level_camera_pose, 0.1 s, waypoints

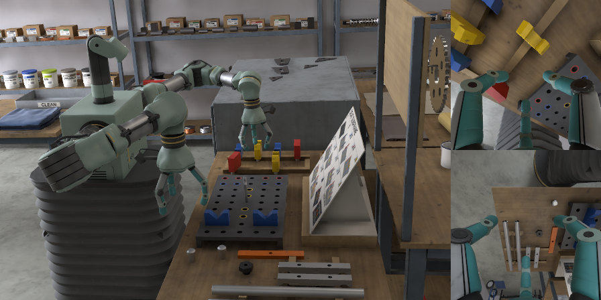R -155 606 1266, 0 100 0, 61 0 79, 104, tips 0 -60 146, 52 30 147, -52 30 147. L 69 736 1984, 5 100 -2, 88 -5 -47, 67, tips 0 41 147, 36 -21 146, -36 -21 147. Base. Camera 867, -2 35 94, 100 7 0
R461651567500600500561500579104t500500500i500500500m500500500 L517684746505600498588495453067t500500500i500500500m500500500 B500500500

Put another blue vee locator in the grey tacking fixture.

R461652566500600500561500579104 L523686757505600499592494462066t500501500i499500500 B500501500
